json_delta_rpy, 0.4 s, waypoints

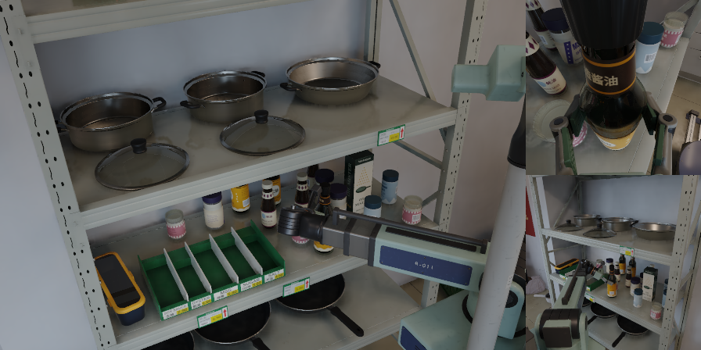R 584 165 130, 43 -77 -47, -87 -49 0, 65. Base. Camera -533 889 1075, 78 -36 -51, -44 -89 -5

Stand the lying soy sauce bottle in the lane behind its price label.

{"arm": {"position": {"x": -2.3, "y": 26.6, "z": 37.1}, "rotation": {"roll": 0.0, "pitch": -0.3, "yaw": 5.4}, "grip": 0.57}}
